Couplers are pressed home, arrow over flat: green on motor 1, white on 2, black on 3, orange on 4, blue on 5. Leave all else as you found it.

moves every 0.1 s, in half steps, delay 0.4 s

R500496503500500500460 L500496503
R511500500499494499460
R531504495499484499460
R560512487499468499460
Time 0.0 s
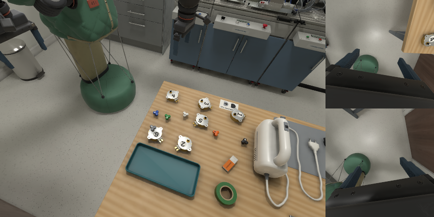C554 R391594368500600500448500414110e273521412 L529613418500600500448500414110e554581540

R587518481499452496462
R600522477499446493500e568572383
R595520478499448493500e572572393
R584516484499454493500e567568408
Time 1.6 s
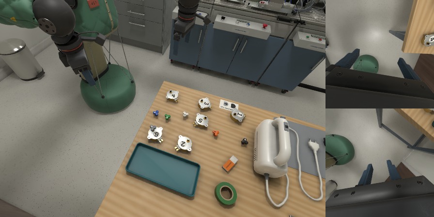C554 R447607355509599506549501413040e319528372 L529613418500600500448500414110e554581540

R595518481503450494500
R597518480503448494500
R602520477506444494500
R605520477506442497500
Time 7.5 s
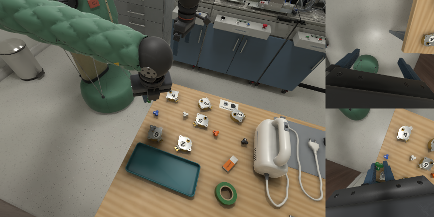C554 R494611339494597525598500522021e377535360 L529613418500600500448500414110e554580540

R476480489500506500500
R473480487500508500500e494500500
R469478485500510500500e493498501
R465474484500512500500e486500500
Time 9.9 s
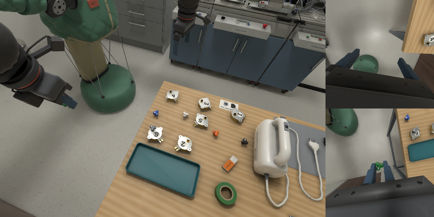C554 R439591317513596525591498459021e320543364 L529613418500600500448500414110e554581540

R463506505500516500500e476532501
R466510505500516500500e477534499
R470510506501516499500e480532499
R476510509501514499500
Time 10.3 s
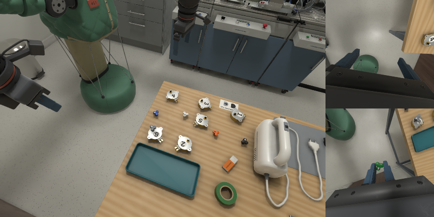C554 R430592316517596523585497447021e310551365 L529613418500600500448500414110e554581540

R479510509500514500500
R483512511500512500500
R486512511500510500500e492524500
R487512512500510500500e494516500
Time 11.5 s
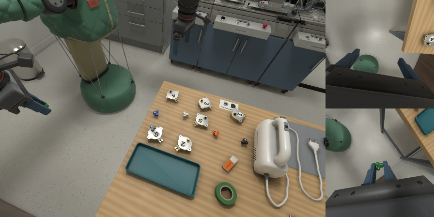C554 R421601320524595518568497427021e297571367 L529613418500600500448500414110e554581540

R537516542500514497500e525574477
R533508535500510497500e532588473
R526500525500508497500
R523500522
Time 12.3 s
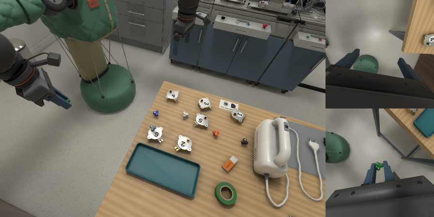C554 R432607330528595514556495417021e300585363 L529613418500600500448500414110e554581540

R518496519e534542484
R517494517500502500500
R517492517
R515494516500502500500
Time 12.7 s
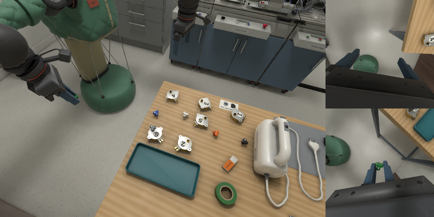C554 R437607334529595513553495415021e305594361 L529613418500600500448500414110e554580540

R512494513499502499500
R511494512e520516492
R508494512
R507494510501502499500
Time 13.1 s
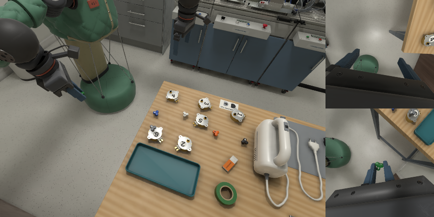C554 R441606337529595513552495415021e310599359 L529613418500600500448500414110e554581540

R505496509
R503496506
hold
hold
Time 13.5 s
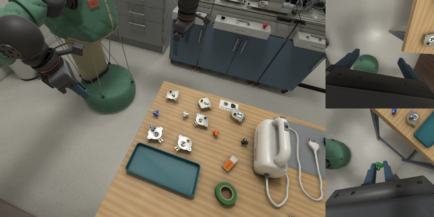C554 R443605339530595512551495414021e312600358 L529613418500600500448500414110e554581540

R520498503499504501500
R544500503499510501500
R575506503500522500500
R598508501500536500500
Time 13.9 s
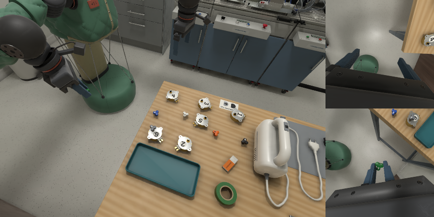C554 R443605340530595513551495414021e312600358 L529613418500600500448500414110e554581540

R610508503499542501500
R613506506499544501500
R613506506499546501500
R610508503500546500500
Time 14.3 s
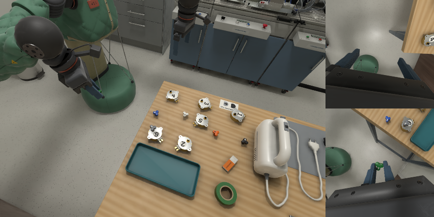C554 R459607339531595508536496407021e331613353 L529613418500600500448500414110e554581540

R615510502500546500500
R615508502500546500500e615498502 L499498501
R613508503500546500500e609486504
R612506502500546500500e614488510 L497496503
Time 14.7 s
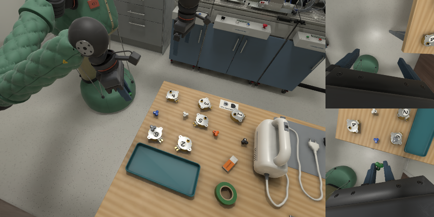C554 R483609340530595497503496400021e359621351 L529613418500600500448500414110e554581540

R613510503500544500500e613478511
R610508503500544500500e610478517
R609508501500544500500e620490527
R612510502500546500500e626496537
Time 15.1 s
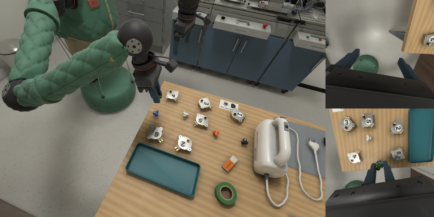C554 R509612340527596489469497405021e384620352 L529613418500600500448500414110e554580540

R612510502500546500500e625494544
R610508503501544499500e625488550 L500496503
R609510501501544499500e626484557
R609508501499544499500e627474564
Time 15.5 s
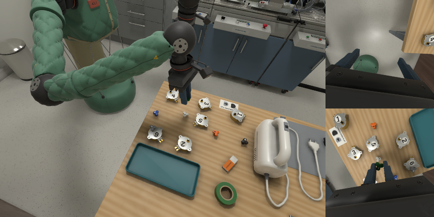C554 R533615340521596481439498420021e408615357 L529613418500600500448500414110e554580540

R609512501499544499500 L497496503
R603514501500544497500
R586524501500538497500
R565532502499530499500
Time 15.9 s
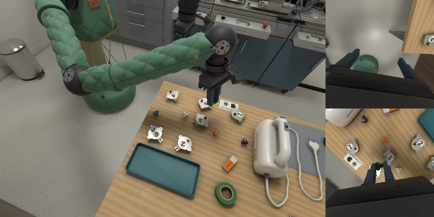C554 R558617340514596477417499445021e434610368 L529613418500600500448500414110e554580540

R540534498499520499500
R516526499499510499500
R503514497
R499504501500502500500
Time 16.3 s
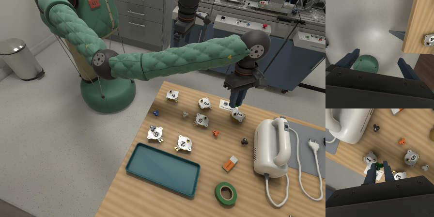C554 R578623341507597475404499471021e455604383 L529613418500600500448500414110e554580539

hold
R498496504
hold
R497500503
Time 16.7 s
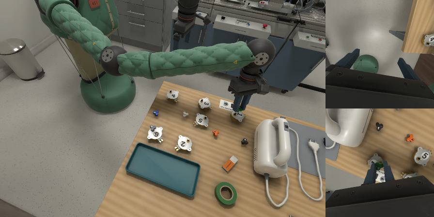C554 R580627340506596474403499475021e457605385 L529613418500600500448500414110e554580539

R497506503
R497508503501498499500
R498506504501500499500
R498506504500506500500
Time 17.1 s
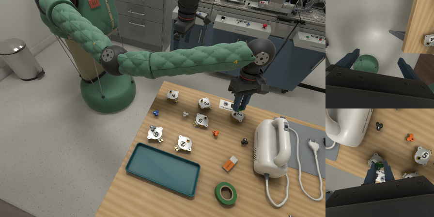C554 R580627340506596474403499475021e458605385 L529613418500600500448500414110e554580539

R498504504500508500500
R497502503500500500500
R496498501500492500500
R499498501500490500500
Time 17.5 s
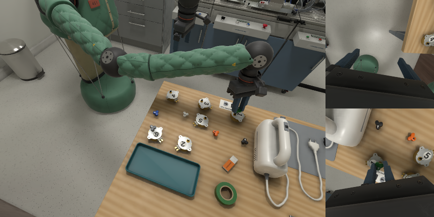C554 R580629340506596474403500477021e457606385 L529613418500600500448500414110e554580539

R501500501500490500500
R500504503500498500500
R497506503500506500500
R497508503500506500500
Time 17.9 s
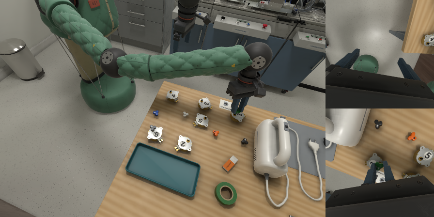C554 R580630340507597475403500474021e457607385 L529613418500600500448500414110e554580539

R498512504
R498512504
R497514503
R497516503
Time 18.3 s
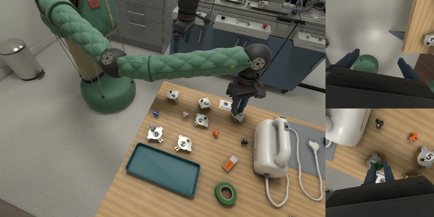C554 R580631340507596475403500475021e457608385 L529613418500600500448500414110e554580539

hold
R498504504
R498500504
R497496503
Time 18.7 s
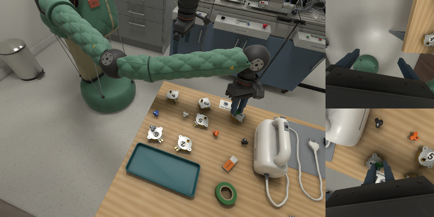C554 R580633340507596474403501475021e456609385 L529613418500600500448500414110e554580539

R497492503
R497490503
hold
R498492504
hold
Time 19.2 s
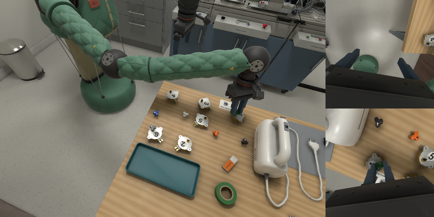C554 R580633340507597475403500475021e457609385 L529613418500600500448500414110e554580539

hold
R498500504
R498502504500500500519
hold
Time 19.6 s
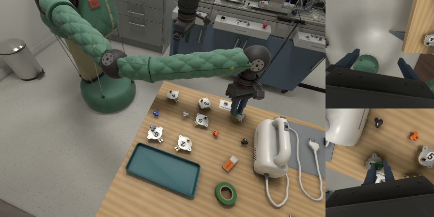C554 R580632340507597475403500475021e457608385 L529613418500600500448500414110e554580539

R499498501
hold
R497494503e515488513
R493478504
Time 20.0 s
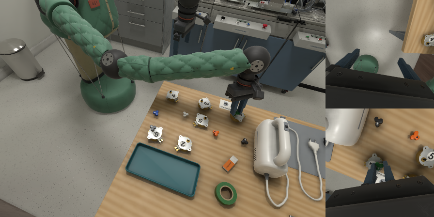C554 R580633340506597475403500475029e457609385 L529613418500600500448500414110e554580539

R482460504500502500500
R446460504500508500500
R408470505500514500500
R385484501500516500500
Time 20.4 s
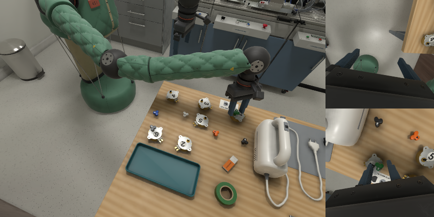C554 R580631340506597475403500475040e456607384 L529613418500600500448500414110e554580539

R381494503500518500500e415544448 L499498501
R382498504501518501500e407518445
R382498504501518501500e393488439
R397500504501516501500e402468447 L501496504
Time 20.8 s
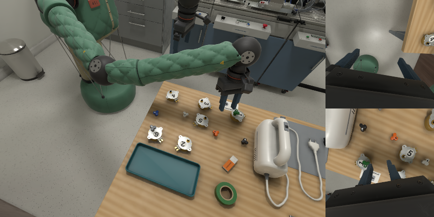C554 R562625340505596474401500483040e441614373 L529613418500600500448500414110e554580539

R416506505503512500500e423466460
R448514503503508500500e451480477
R472518502501506501500e482496492
R490514504e500500500 L500498503
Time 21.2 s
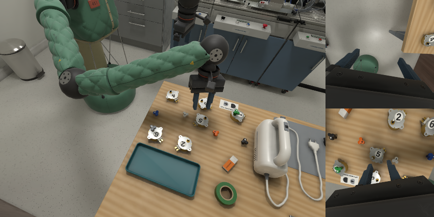C554 R538626341501596473400500496040e417612360 L529613418500600500448500414110e554580540

Re508502503
hold
hold
R500496503 L500496503
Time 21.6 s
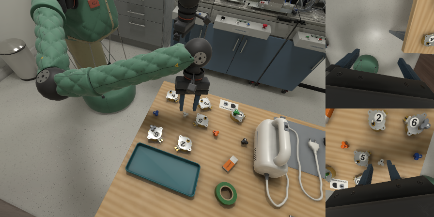C554 R530630341500596474400500501040e408609356 L529613418500600500448500414110e554580540

L500496503
hold
R503496503
hold
R500496503
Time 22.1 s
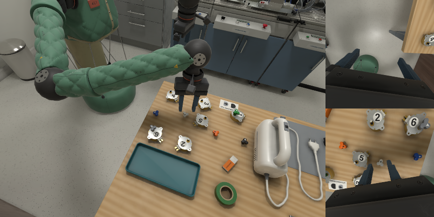C554 R530629341500596474400500501040e408609356 L529613418500600500448500414110e554580540

hold
hold
R499506501
R499518501
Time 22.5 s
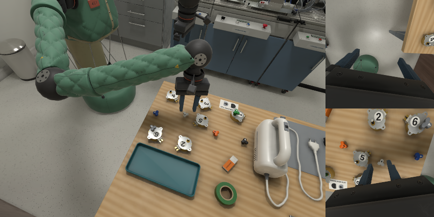C554 R531629341500596474400500500040e409609356 L529613418500600500448500414110e554580540

R497530503
R498534504
R500524503
R500514503
hold
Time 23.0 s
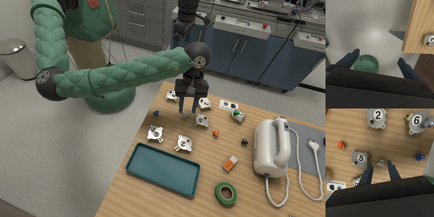C554 R530634341500596474400500501040e408611356 L529613418500600500448500414110e554580540

hold
R500496503500500500460
hold
hold
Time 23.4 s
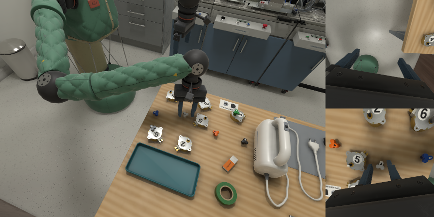C554 R531638341500596474400500500040e407613356 L529613418500600500448500414110e554580540

hold
hold
hold
hold
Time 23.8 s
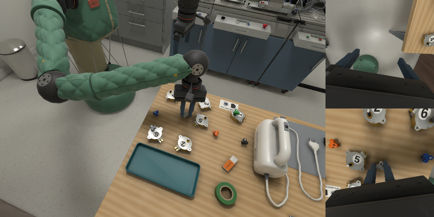C554 R531638341500597474400500500021e407613356 L529613418500600500448500414110e554580540

hold
R497494503
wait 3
R499480501500496500500
R499464501500488500500
R499446496500462500500
R499440484500436500500e486470491
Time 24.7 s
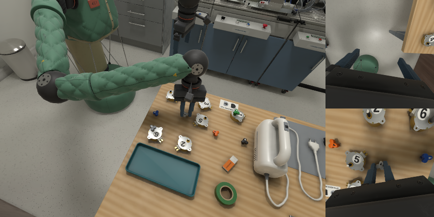C554 R530638341500597474400500500021e407613356 L529613418500600500448500414110e554580540

R498444463500422500500
R497458448500418500500
R497478439500418500500
R498490433500416500500
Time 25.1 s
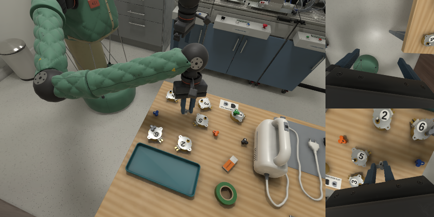C554 R530629339507597475404500473021e404608354 L529613418500600500448500414110e554580540

R498496433499416499500
R497498436499420499500e504496502
R496506446499432499500e514498503
R497510459499444499500e524502505
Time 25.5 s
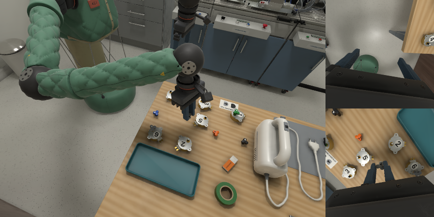C554 R530624326520597484438500422021e399605352 L529613418500600500448500414110e554580540

R498514477500464500500
R499514493500484500500
R500508500
hold
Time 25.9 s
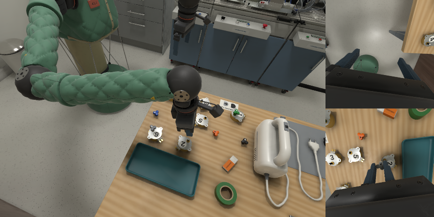C554 R530625313526596496485500401021e398604352 L529613418500600500448500414110e554580540

hold
R497496503
hold
hold
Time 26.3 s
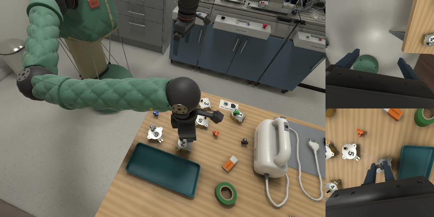C554 R530628312526596498493500400021e398605352 L529613418500600500448500414110e554580540

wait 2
R500498503
R500502503
R500504503499502501500
R501504501499506501500
R500502503
R498500504500496500500
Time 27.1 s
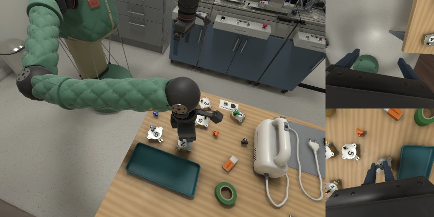C554 R530628312526596498492500400021e398605352 L529613418500600500448500414110e554580540

R497498506500490500500
R497498503500490500500
R497500500
R499504501500502500500
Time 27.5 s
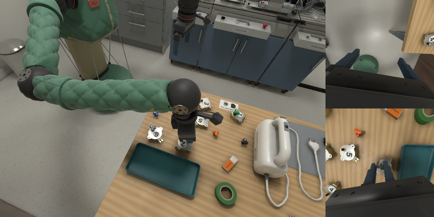C554 R530630312525597497490500400021e398605352 L529613418500600500448500414110e554580540

R500506503500506500500
R500510503
R500512503
R500512503
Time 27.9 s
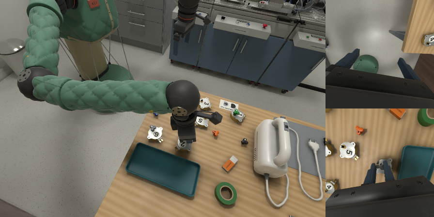C554 R529631312526597499496500400021e398606352 L529613418500600500448500414110e554580540

R500514503
R500516503
R500510503
R500502503
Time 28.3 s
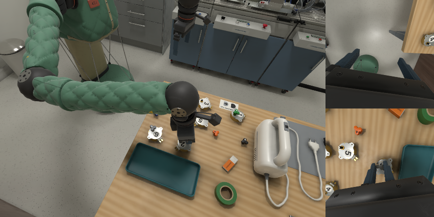C554 R529632312526597498493500400021e398607352 L529613418500600500448500414110e554580540

R500498503
R500492503
R500490503
hold
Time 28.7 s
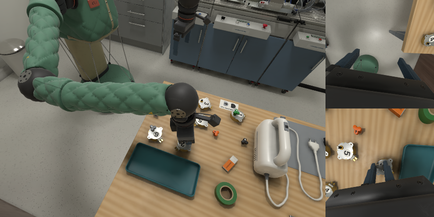C554 R529633312526597498493500400021e398607352 L529613418500600500448500414110e554580540

hold
hold
hold
hold
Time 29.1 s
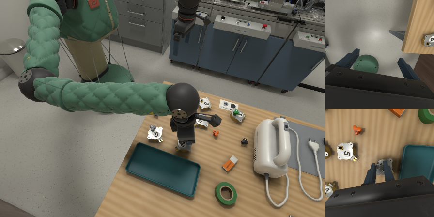C554 R530633312525597499493500400021e398607352 L529613418500600500448500414110e554580540

R500498503
R500500503499500499519
hold
R497498503
hold
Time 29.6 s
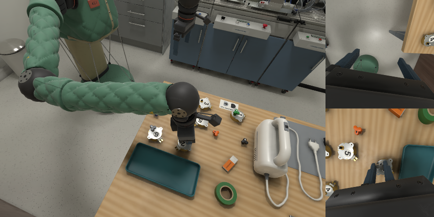C554 R530632312526597498493500400021e398607352 L529613418500600500448500414110e554580540

R499494501
R503480503
R511466503500502500500
R541462502500506497500
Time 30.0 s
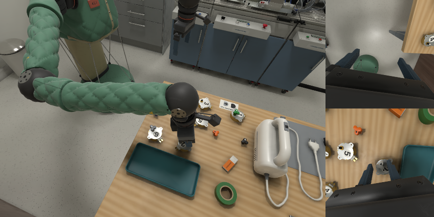C554 R530633312526596498493500400040e398607352 L529613418500600500448500414110e554580540

R575464503500510494500e588480526
R598478504499512493500e608480535
R605488503497514491500e616488544 L500498503
R609496504497514491500e625486553
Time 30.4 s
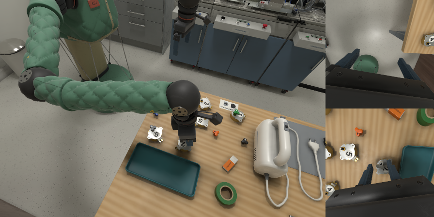C554 R532629312526596498492500400040e402605353 L529613418500600500448500414110e554580540

R606496504496514493500
R603494504496514493500
R600496504497512491500 L497496503
R582502505496510493500
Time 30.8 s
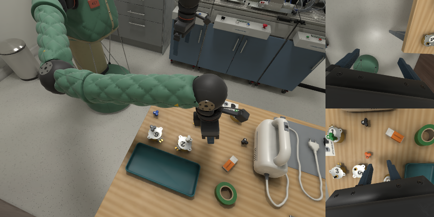C554 R553626312531595495483501401040e423600361 L529613418500600500448500414110e554580540

R564508506496510493500
R535510505
R515514505497504497500
hold
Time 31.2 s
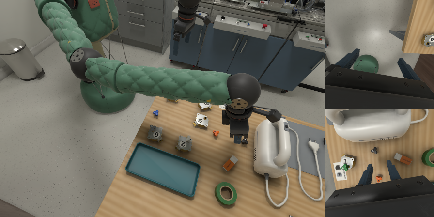C554 R575626312535593492474501403040e445595374 L529613418500600500448500414110e554580540

R498500504
hold
hold
R497506506
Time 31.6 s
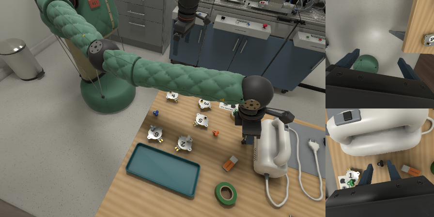C554 R583629312537592489470500405040e451595378 L529613418500600500448500414110e554580539

R496518504 L499496501
R496530504
R497532506
R497524506
